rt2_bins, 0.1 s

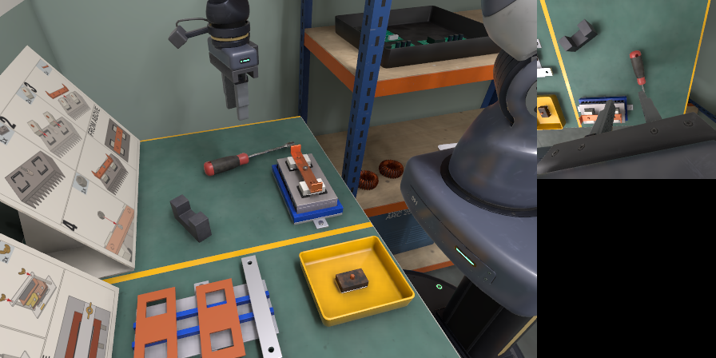R 417 -284 170, 1 1 -100, 20 -98 -1, 44. Base. Camera 510 293 471, -19 -74 -64, -96 28 -3

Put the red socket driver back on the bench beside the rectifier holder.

1 128 128 128 128 128 128 153 128 128 128
